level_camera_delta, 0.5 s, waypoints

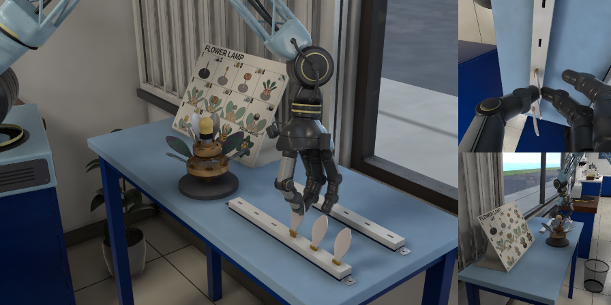R 129 543 977, -8 96 -26, 78 23 58, 0, tips 0 -4 173, 30 51 178, 0 18 176, -30 51 178. Base. Camera 640, -1 40 92, 100 3 0

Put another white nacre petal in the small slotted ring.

R495440517500536501501t500503499i500500500m500491496r500500501 B500500500
